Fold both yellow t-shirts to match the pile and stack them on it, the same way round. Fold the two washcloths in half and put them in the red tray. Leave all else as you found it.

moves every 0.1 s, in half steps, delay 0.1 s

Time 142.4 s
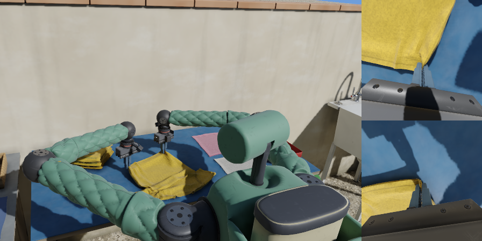C524 R488723637501600500572500569003e611656606 L443723594500600500428500431004e387651482

R526440502500508500500 L516440513500508500500
R528438503496510498500 L517436516496510498500
R529438504495512497500 L516438517495512497500
R531440505493512496500e501480498 L514440521493512496500e524482540
R531442505491512495500e496480498 L514442525491512495500e529480547
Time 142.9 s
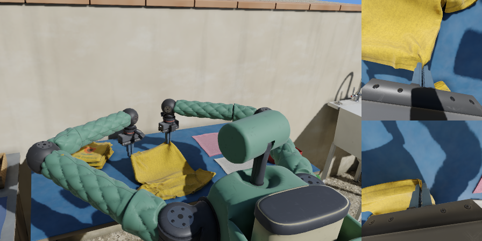C524 R495707638501600498577500563003e617649606 L447707598501600498423500437004e390645486

R531442505491512495500e496484498 L514442530491514495500
R531446505491514495500e496490498 L512446533491514495500
R533448506489516494500e494492499 L509448539491514495500
R532456508489514494500e494494499 L507456542491514495500
R527472512491514495500 L503472549493516496500
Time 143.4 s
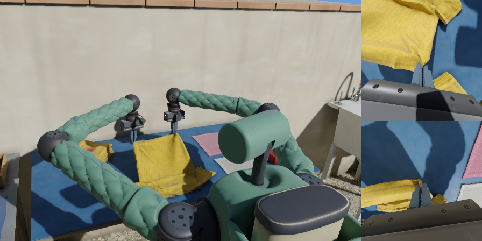C524 R502693640505599489585502553003e621643605 L449694607505599489416499446004e397639495

R521492516496514495500 L499490554495514497500
R511514526499512497500 L496512554498512499500
R504528536501508498500 L492528553502508501500
R497538539503506499500 L489540546504506502500
R494540542504506500500 L488542544504506500500
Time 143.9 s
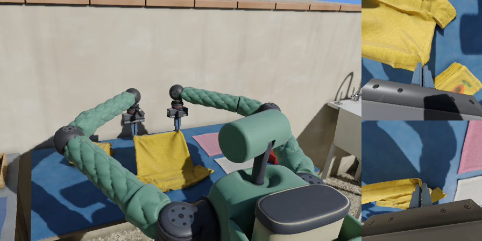C524 R506693646507599485590501544003e620643605 L448693621506599485410499456004e405640508

R492542541504506502500e458530502 L490542540e532530546
R488546539504506502500e456530502 L491546538502506501500e534532543
R489548537504504500500 L489546537504506502500e531536539
R491550534506502501500 L488548535507504504500e527536535
R491550529509502505500 L488552530509500505500e522538530
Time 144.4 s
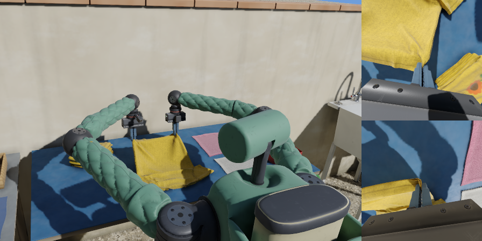C524 R504706657506599487592500540003e614649606 L445706632505599487408500461004e411647515

R490554527511502506500 L489552528510500503500e522536527
R491554525512500504500 L490556527512500504500
R492558523510500503500 L490558524511502506500
R493554521509500505500 L494554520509502505500
R495552518509500505500e478536499 L494550515510500503500
